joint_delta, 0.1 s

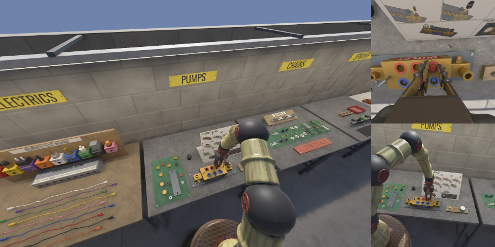R joints 4 33 38 84 0 24 -25, 594 -43 76, 0 0 -100, 35 -94 0, 22. Torso joints 415. Base. Camera 63 196 1058, 72 5 -69, 7 -100 0

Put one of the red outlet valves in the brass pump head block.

R500500500500499501500515 B500500500
